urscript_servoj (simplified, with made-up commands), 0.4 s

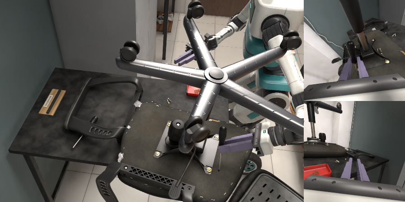R joints 20 15 -63 100 -36 -11 -120, 454 169 828, 59 81 0, 81 -59 0, 18. L joints -45 50 96 73 98 -88 -74, 219 759 959, 84 2 -54, -14 -95 -27, 21. Torso joints 278. Base. Camera 338 1448 1845, 13 -69 -72, -98 -21 2
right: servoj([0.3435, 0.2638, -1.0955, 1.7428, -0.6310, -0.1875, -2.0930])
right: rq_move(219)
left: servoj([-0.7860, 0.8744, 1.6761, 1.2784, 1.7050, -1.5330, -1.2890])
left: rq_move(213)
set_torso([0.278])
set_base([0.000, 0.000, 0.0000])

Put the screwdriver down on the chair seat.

right: servoj([0.3421, 0.2632, -1.0948, 1.7418, -0.6318, -0.1867, -2.0932])
left: servoj([-0.8135, 0.8201, 1.7048, 1.3692, 1.6737, -1.5839, -1.5323])
left: rq_move(255)
